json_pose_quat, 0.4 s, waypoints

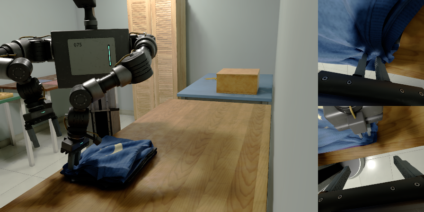R 397 -187 145, 15 22 -96, 85 -53 1, 110. L 447 -96 45, -13 -21 -97, 85 -53 0, 21. Base. Camera 1447 84 527, -95 16 -26, 18 98 -4
{"right": {"position": [0.397, -0.187, 0.145], "rotation": [0.061, -0.865, -0.483, -0.121], "gripper": 0.110}, "left": {"position": [0.447, -0.096, 0.045], "rotation": [0.061, 0.867, 0.482, -0.112], "gripper": 0.021}, "base": [0.000, 0.000, 0.000]}

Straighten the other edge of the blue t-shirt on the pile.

{"left": {"position": [0.455, -0.100, 0.045], "gripper": 0.036}}
